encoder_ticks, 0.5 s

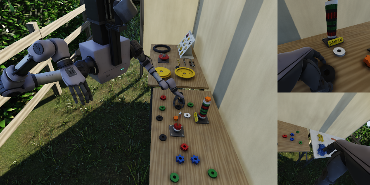R joints 50 98 125 -76 96 -145, 288 -346 1393, 0 0 -100, 100 0 0, 96, tips 15 -12 123, 26 105 124, 5 106 125, -16 106 122, -40 102 103. L joints -32 43 103 21 -27 66, 365 461 841, 22 -40 -89, -82 -57 5, 39, tips 15 -9 124, 24 -83 126, 5 -43 74, -11 -40 66, -27 -37 59. Torso joints 541. Base. Camera 892 -581 1867, -56 56 -62, 71 71 0
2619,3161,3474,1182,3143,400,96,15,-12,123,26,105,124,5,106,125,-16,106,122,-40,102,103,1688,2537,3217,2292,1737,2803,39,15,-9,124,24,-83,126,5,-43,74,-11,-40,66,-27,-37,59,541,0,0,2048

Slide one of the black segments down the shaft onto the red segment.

2619,3160,3473,1182,3144,400,96,15,-12,123,26,105,124,5,106,125,-16,106,122,-40,102,103,1702,2514,3200,2293,1738,2780,19,15,-25,124,22,-67,124,5,-43,71,-11,-40,63,-27,-37,57,540,0,0,2048
